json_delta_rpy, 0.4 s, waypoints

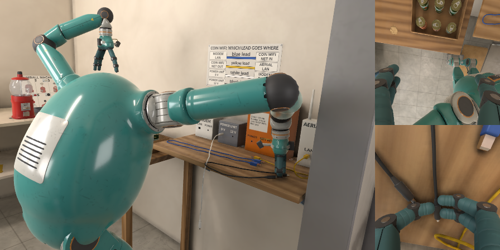R 423 -489 820, 6 -9 -99, 95 30 3, 5, tips 0 -13 129, 12 8 130, -12 11 130. L 276 333 1167, 0 0 -100, 0 -100 0, 126, tips 0 75 145, 12 -74 147, -12 -74 147. Base. Camera -534 -771 1209, 78 59 -22, 61 -79 4

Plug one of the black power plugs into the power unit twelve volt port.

{"right": {"position": {"x": 1.1, "y": 1.6, "z": 15.3}, "rotation": {"roll": 0.0, "pitch": 0.0, "yaw": 0.7}, "grip": 0.00, "thumb": {"thumb_x": 0.0, "thumb_y": 23.9, "thumb_z": -18.9}, "index": {"index_x": 0.0, "index_y": -18.8, "index_z": -13.5}, "middle": {"middle_x": 0.0, "middle_y": -21.4, "middle_z": -13.2}}, "left": {"position": {"x": -0.1, "y": -0.2, "z": -0.2}}, "base": {"forward": 0.3, "left": 0.0, "turn_left": 0.0}}
